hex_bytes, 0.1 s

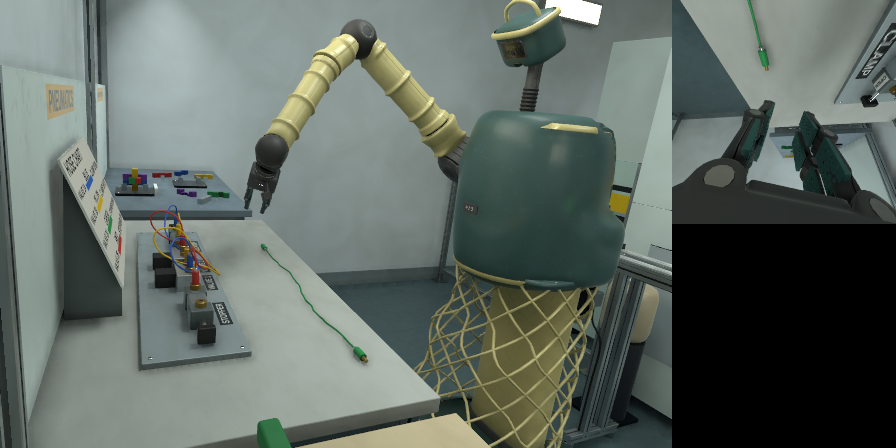R -215 291 1376, -24 74 62, -97 -22 -11, 36. Camera 448, 2 24 97, 100 -10 0

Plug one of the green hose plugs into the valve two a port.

8257AD84B7D2774746AE5
